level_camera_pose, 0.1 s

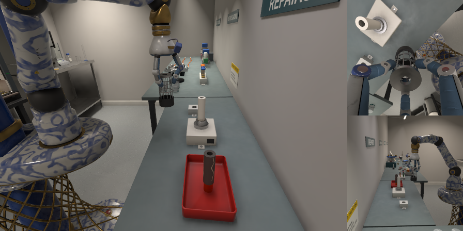R -39 159 612, 0 100 0, -100 0 -6, 43, tips 0 -29 145, 26 15 146, -25 15 146. Camera 388, -2 44 90, 100 5 0
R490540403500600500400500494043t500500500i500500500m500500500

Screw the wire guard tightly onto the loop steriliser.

R500528402500600499401500487029t500524489i469483482m530482482
